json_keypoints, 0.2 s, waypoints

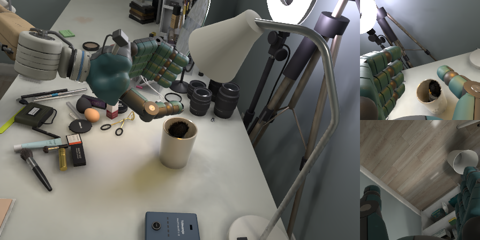R 661 -242 227, 0 0 -100, 0 100 0, 156, tips 0 -96 181, 43 93 184, 14 93 184, -14 93 184, -43 93 184. L 510 652 244, 57 79 -23, 69 -61 -39, 69, tips 0 49 180, 43 -46 183, 14 -46 183, -14 -46 183, -43 -46 183. Camera 845 198 581, -44 68 -60, 75 64 18
{"right": {"points": [661.6, -241.4, 347.1, 661.2, -330.0, 227.4, 661.2, -153.6, 226.9], "thumb": [0.0, -95.8, 180.6], "index": [42.7, 92.8, 183.7], "middle": [14.2, 92.8, 183.7], "ring": [-14.2, 92.8, 183.7], "little": [-42.7, 92.8, 183.7]}, "left": {"points": [442.0, 556.7, 272.1, 540.6, 624.6, 227.2, 479.2, 678.6, 261.4], "thumb": [0.0, 48.5, 180.0], "index": [42.7, -45.8, 183.4], "middle": [14.2, -45.8, 183.4], "ring": [-14.2, -45.8, 183.4], "little": [-42.7, -45.8, 183.4]}}

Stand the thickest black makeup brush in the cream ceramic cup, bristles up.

{"right": {"points": [661.6, -241.4, 347.2, 661.5, -329.8, 227.4, 661.3, -153.4, 227.0]}, "left": {"points": [428.8, 540.5, 282.8, 527.5, 608.8, 238.1, 465.4, 662.7, 272.6], "thumb": [0.0, 49.3, 179.9], "index": [42.7, -46.3, 183.5], "middle": [14.2, -46.3, 183.5], "ring": [-14.2, -46.3, 183.5], "little": [-42.7, -46.3, 183.5]}}
